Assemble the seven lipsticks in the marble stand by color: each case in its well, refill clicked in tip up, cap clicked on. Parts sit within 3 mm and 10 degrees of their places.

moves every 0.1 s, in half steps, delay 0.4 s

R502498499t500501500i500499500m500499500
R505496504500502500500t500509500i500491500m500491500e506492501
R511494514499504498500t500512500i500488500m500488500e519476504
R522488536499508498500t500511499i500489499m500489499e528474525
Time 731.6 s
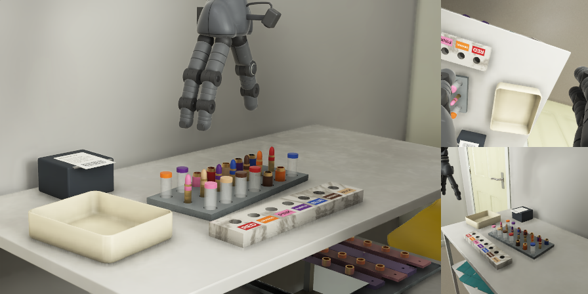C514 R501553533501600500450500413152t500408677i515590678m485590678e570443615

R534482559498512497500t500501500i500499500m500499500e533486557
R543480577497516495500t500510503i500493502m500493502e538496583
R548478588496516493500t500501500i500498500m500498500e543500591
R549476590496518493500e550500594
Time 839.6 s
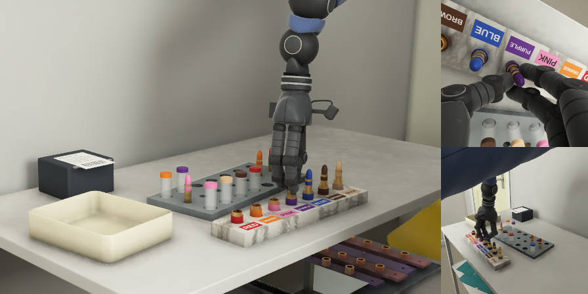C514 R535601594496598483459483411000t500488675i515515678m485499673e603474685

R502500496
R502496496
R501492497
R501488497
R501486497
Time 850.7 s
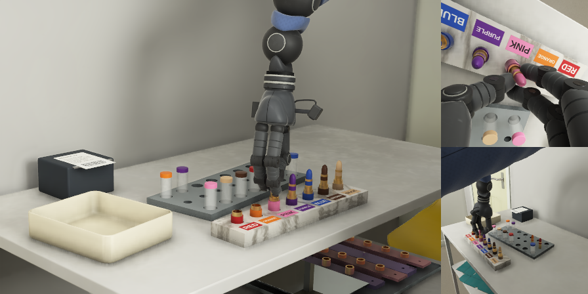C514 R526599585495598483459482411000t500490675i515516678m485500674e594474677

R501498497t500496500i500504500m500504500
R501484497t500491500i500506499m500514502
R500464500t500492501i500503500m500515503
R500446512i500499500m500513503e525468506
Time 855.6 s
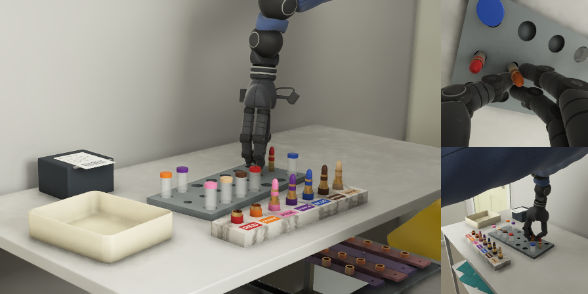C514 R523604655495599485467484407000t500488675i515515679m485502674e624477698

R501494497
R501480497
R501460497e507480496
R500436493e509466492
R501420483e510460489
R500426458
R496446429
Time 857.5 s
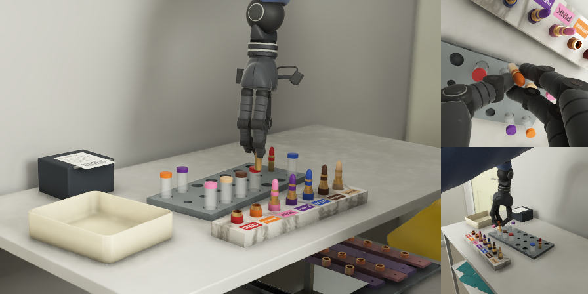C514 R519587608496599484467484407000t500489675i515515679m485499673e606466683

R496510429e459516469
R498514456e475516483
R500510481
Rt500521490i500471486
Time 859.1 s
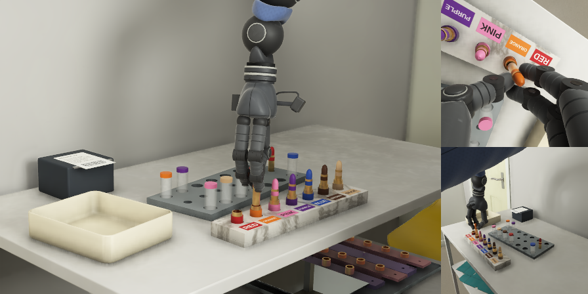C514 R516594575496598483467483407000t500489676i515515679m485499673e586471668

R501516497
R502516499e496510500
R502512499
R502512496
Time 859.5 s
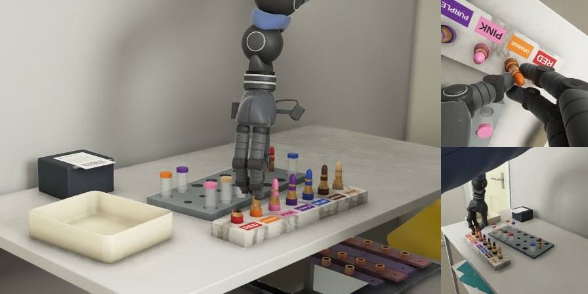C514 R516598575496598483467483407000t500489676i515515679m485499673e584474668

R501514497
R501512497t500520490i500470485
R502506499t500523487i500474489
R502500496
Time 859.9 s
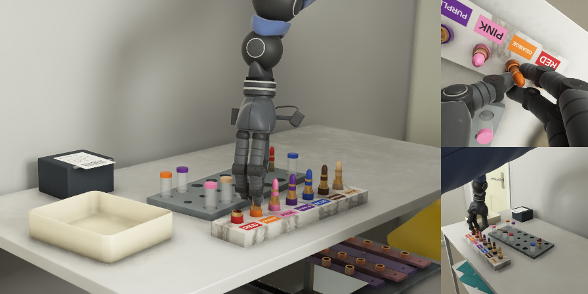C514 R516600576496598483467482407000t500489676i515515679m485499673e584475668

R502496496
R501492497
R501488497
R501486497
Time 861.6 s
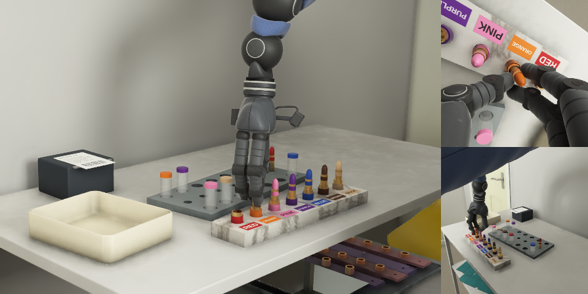C514 R516601576496598483467483407000t500488676i515517680m485500674e584475668

R504438514i500499499m500509503e527464509
R507432533m500505502e540464522
R511444566m500503501e555472539
R513466593e562488551
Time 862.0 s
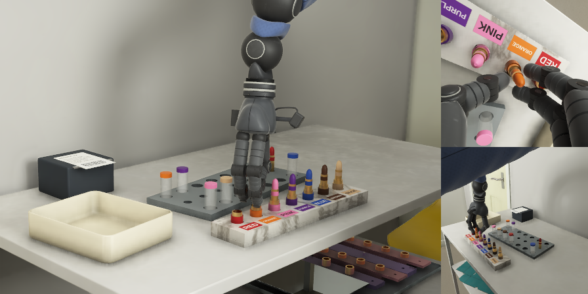C514 R516600575496598483467483407014t500480676i515522679m485510675e584475668

R516488608i500499500e567500557
R515500611e565504554
R517504610503500501500e562506551
R519506609e562508546
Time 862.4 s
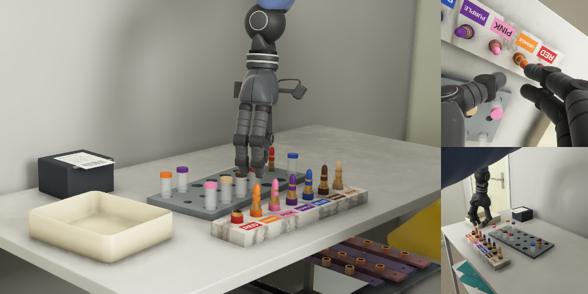C514 R518588583496598483467483407020t500478676i515522678m485519678e592467672

R517504610e563508543
R518504611503500501500e560510540
R517502610e557510538
R517504610503500501500e555510534
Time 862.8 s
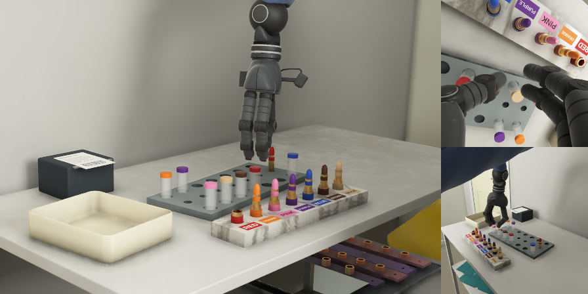C514 R521587607496598483467482407020t500478676i515521678m485520678e607467684

R517506610503500501500e552510531
R516506608e550512527
R516504605503500501500e545510523
R516504596
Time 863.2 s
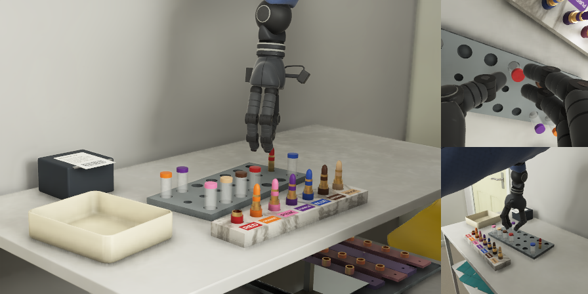C514 R525588630495599483467483407020t500478676i515521678m485520678e621468693

R512508572
R506512543503500501500
R502508518
R502502503
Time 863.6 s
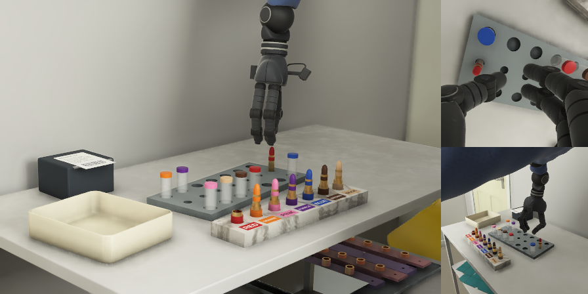C514 R528590654495599484467483407020t500478676i515521678m485520678e632470699

hold
hold
R501506497
R502518496
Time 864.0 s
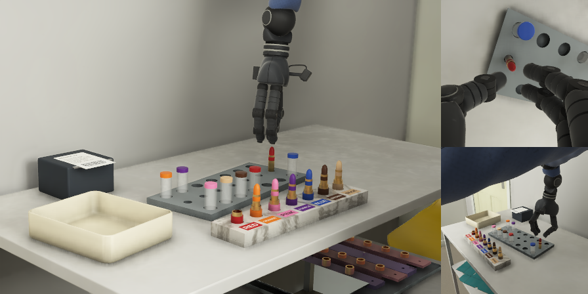C514 R530593665495599484467483407020t500478676i515521678m485520678e636472701

R502530496
R501536497e490520504
R501534497
R501528497
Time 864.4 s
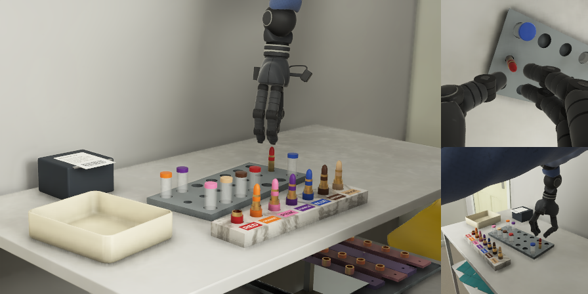C514 R530593665495599485467484407020t500478676i515521678m485520678e636472702

R502518499
R502510499
R501502497
hold
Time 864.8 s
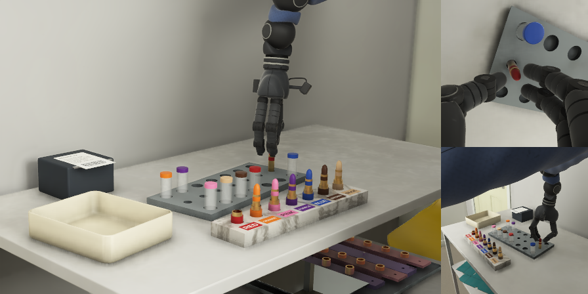C514 R531601665495599485467484407020t500478676i515521678m485520678e635476702

hold
Rt500504500i500495500m500495500
hold
Rt500504500i500495500
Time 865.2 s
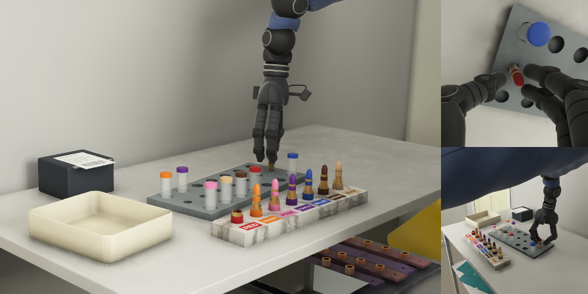C514 R531604665495599485467484407020t500478676i515521678m485520678e634478703

Rt500504500i500495500m500495500
Rt500504500i500495500m500495500
Rt500504500i500495500m500495500
R501498497t500499500i500500499m500495500
Ri500501499m500495500
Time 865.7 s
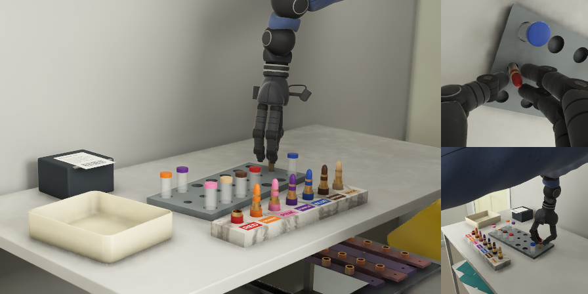C514 R531604665495599485467484407012t500482676i515516678m485516678e634478703

Rt500506498i500494498m500497499
Rt500516493i500486495m500491495
Rt500525489i500479492m500485492
Rt500524487i500477490m500485492
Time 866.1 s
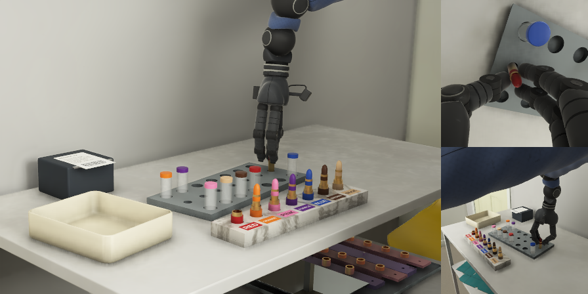C514 R531604665495599485467484407006t500484677i515514679m485510678e634478703

Rt500522489i500476489m500490495
Ri500474489
Ri500474488
hold
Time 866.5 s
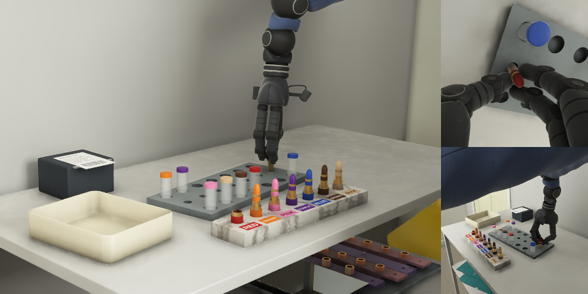C514 R531604665495599485467484407000t500488675i515514678m485501674e634478703

R501488497
R501470497
R500448493
R499430487e505464490
R493426467
R486438436
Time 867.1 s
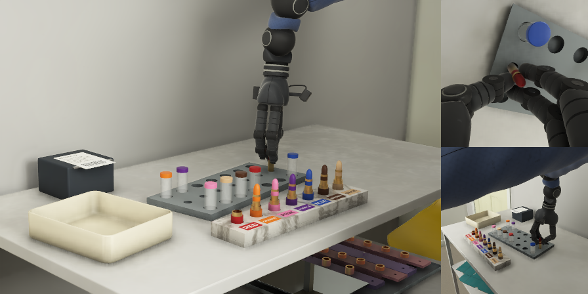C514 R531604665495599485467484407000t500489675i515515679m485499673e634478703

R482462412
R477478399499500498500e450488473
R477490396e444492471
R478494393e440496469
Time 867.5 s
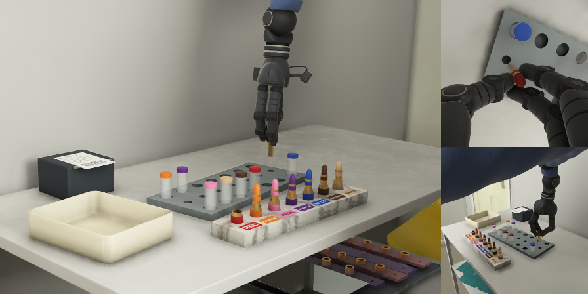C514 R530591662494599485467484407000t500489675i515515679m485499673e636470701

R478496393e441502471
R478496393497500499500e440504469
R478496393e438504466
R476496394e438502461
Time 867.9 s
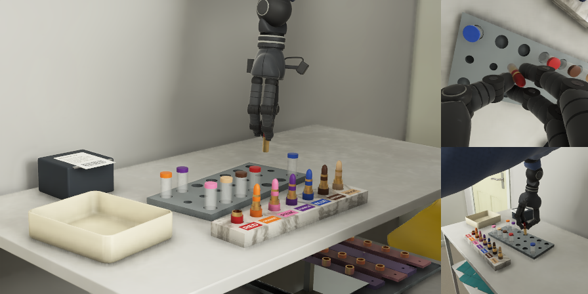C514 R525586643495599485467484407000t500489675i515515679m485499673e626467695

R478498393e436506458
R478496393497500499500e437504457
R479496395e438504454
R477496396e439506451
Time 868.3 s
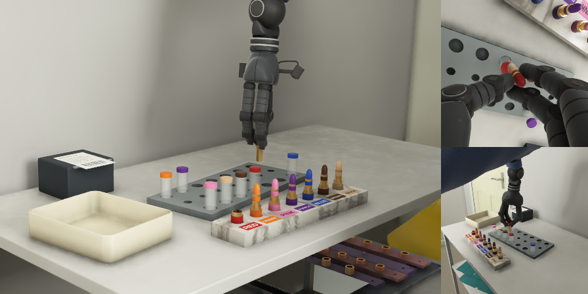C514 R520585621496599485467484407000t500489675i515515679m485499673e613466688

R479498395e438506447
R476498394t500520490i500473487
R478502398
R480512404497500499500
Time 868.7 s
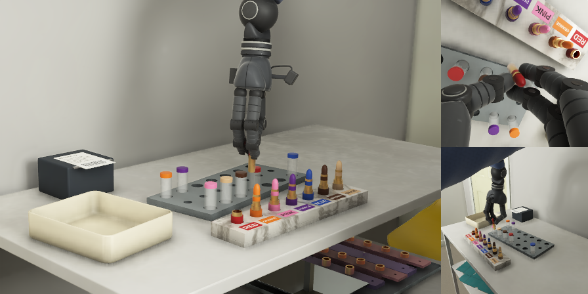C514 R515585599496599484466483407000t500489675i515515679m485499673e599465678

R485520424e454518456
R490526454e469518472
R496518479
R500510493
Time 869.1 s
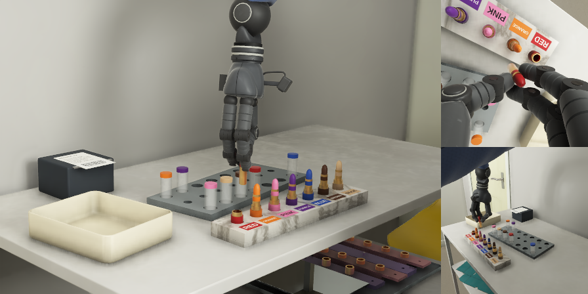C514 R510586577496599484466483407000t500489675i515515679m485499673e586466665

hold
hold
hold
R502506496
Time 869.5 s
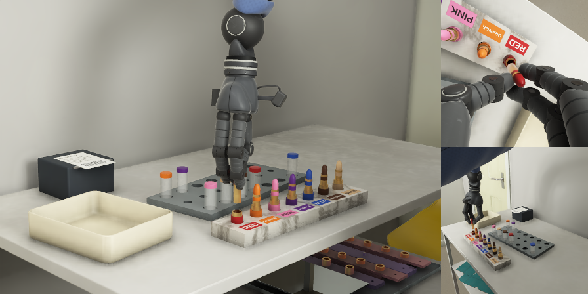C514 R507590566497598483466483407000t500489675i515515679m485499673e578469658

R501512494
R502514496
R501510497
R501508497
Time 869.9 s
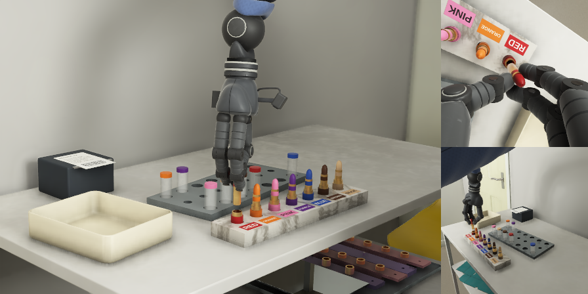C514 R507591566497598482466482407000t500489675i515515679m485499673e578470659

R501510497
R502514499
R502516499
R501518497
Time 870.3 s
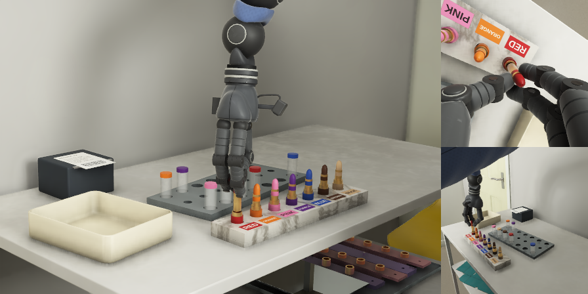C514 R507594566497598482466482407000t500489675i515515679m485499673e577472659

R501520497
R501518497
R501514497
R501510497
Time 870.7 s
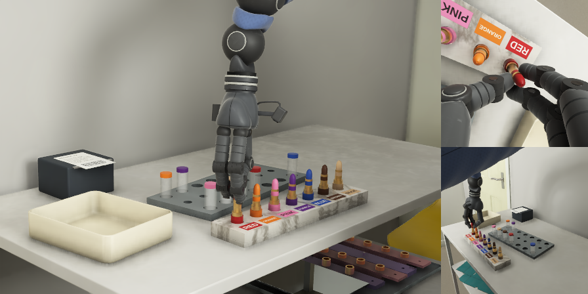C514 R507597566497598482466482407000t500489675i515515679m485499673e577474659

R501514497
hold
R501510497
R501506497t500522488i500476490
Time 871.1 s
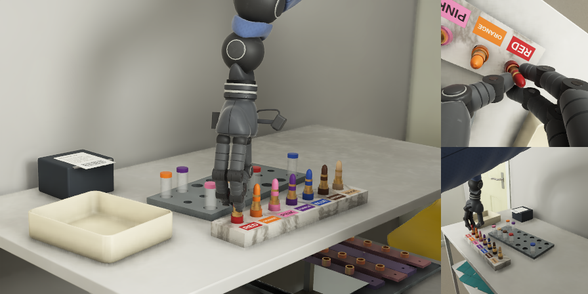C514 R507600566497598482466482408000t500489675i515515678m485499673e576476659

R501500497
R501496497e500494496
R501492497
R502488496
R502486496
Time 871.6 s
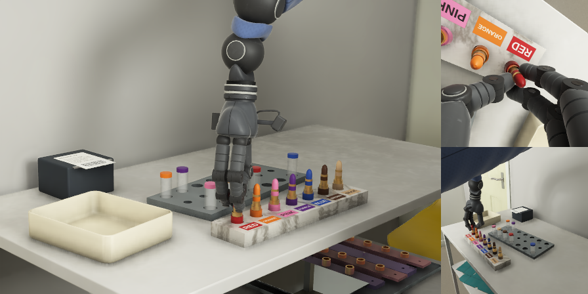C514 R507601566497598482466482408000t500489675i515515678m485499673e575477659

R501488497
hold
hold
hold
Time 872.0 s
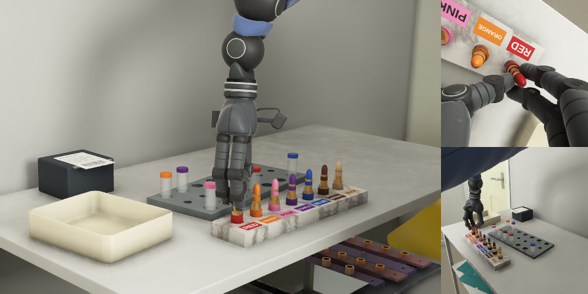C514 R507599566497598482466482407000t500489675i515515679m485499673e576475659

R501508497t500511495i500487495m500496498
R501516497t500501500i500499500m500499500
R501514497t500499500i500501500m500502500
Rt500498500i500502500m500503500
R501504497t500496500i500503500m500504500
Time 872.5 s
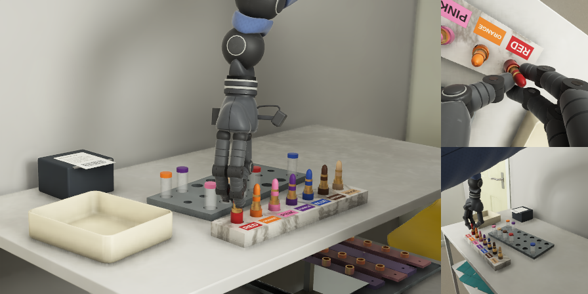C514 R507599566497598482466482407000t500489675i515515679m485499673e576475659

R501500497t500492500i500506499m500512501
R501482497t500490501i500505499m500515503
R502462499t500493501i500502499m500514503
R501444509500498500500t500498501i500499500m500509503e518464503
